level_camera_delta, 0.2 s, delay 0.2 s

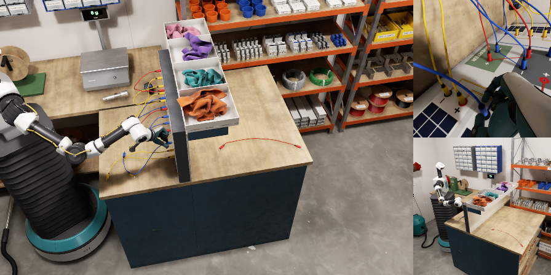R -238 1514 1358, 74 67 -6, -16 26 95, 11, tips 17 28 106, 18 65 108, 7 44 66, -10 42 58, -22 40 52. Base. Camera 1691, -2 73 68, 100 3 0

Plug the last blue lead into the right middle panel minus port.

R494498502507488462499t500502500i499501499m500500508r500500506l501499505 B500500500
